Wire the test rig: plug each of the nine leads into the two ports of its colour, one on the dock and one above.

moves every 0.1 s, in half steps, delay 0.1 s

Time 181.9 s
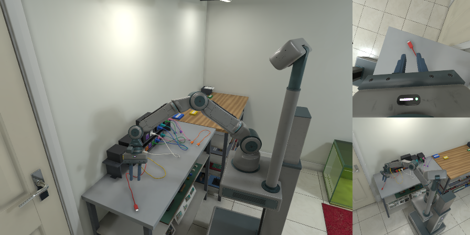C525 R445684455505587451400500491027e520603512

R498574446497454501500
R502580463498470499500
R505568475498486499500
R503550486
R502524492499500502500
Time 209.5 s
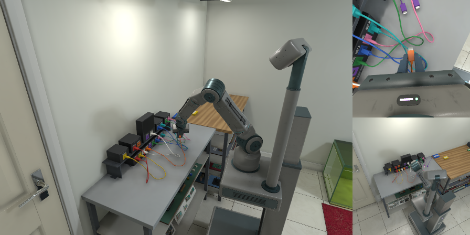C525 R499690579491587549599501517016e546578499

R424476401498444499500
R424476401498444499500
R423476403499444502500
R421476404499444502500
R416476408500444500500
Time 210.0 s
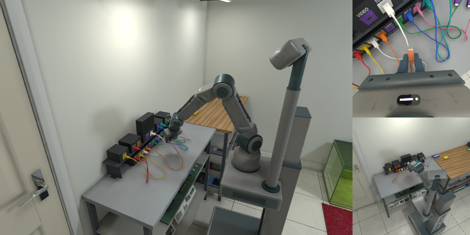C525 R478683553468587538577500564016e554573498

R409480420500446500500
R402486434497452501500
R404496467497466501500
R414504498499480502500
R433510513
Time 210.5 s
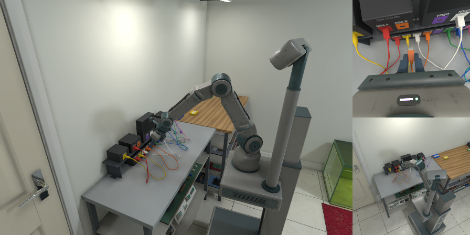C525 R454680537456587522544500590016e547577507

R454510518500498500500
R477506512
hold
hold
R501500498
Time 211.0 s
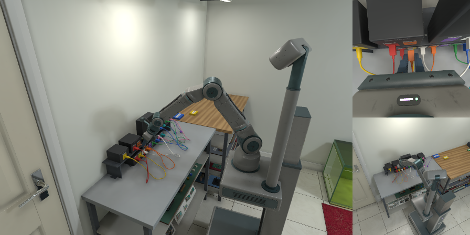C525 R445681539455587521542500591016e542580509

hold
R497500501
R495498504
R494498503
R494500503
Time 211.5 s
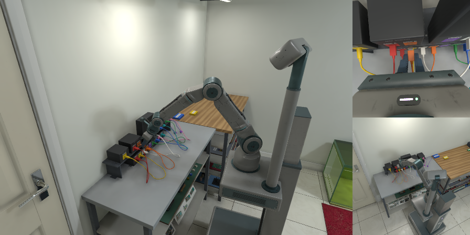C525 R445681540455587521542500591016e541580510

R492500502
R491500504
R490500506
R490500506
R487500507
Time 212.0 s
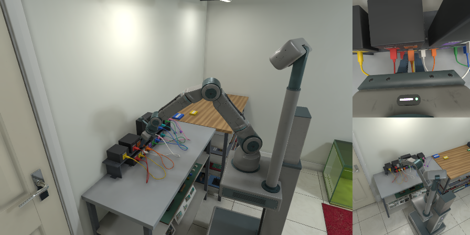C525 R443681540455587521542500591016e540581510

R484500507499500502500
R482500508
R479500509
R476500510
R473502512
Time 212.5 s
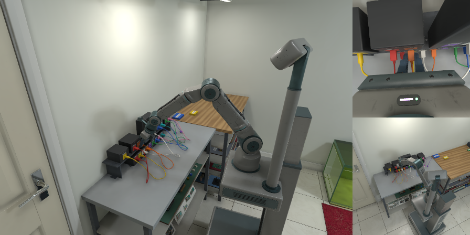C525 R442681541457588520543500590016e539582511

R470502513
R497502501500500500500
R497502501501500503500
hold
hold
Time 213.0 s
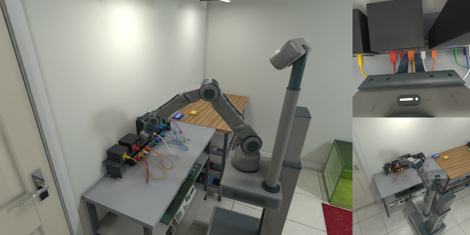C525 R441681541456588520542501591016e539582512

hold
hold
R497500501503500504511
R500496500
R511480497
R523460495
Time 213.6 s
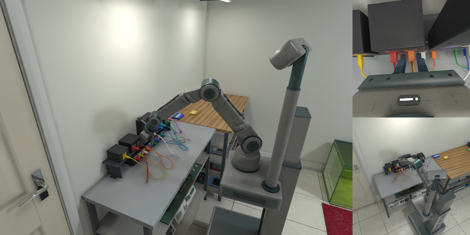C525 R441680541455587521542500591027e540581511

R542446503500496500500
R556446519500490500512
R570468550499480502500
R581494572497472501508
R583506578500466500500e562478571
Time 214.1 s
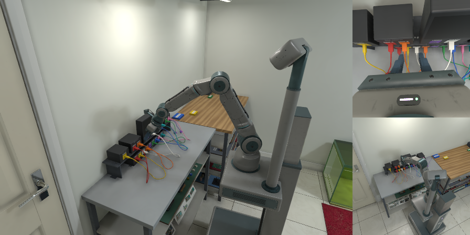C525 R455670547452586516533501595047e557571521

R579506571500460500500e555484558
R576508565500458500500e547490556
R574508568499456502500e545496559
R578508570501454503500
R585508574501450503500
